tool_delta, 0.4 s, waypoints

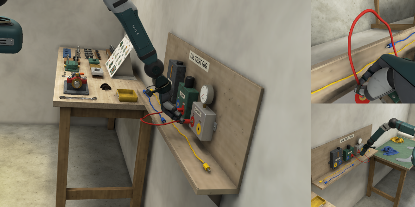R 167 496 1287, 75 54 -38, -11 68 73, 0, tips 15 38 124, 16 57 125, 7 45 63. Base. Camera 584, 4 32 95, 99 -13 0

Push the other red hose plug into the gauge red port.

R488500508500500500500t502519493i503481492m500499501 B500500499
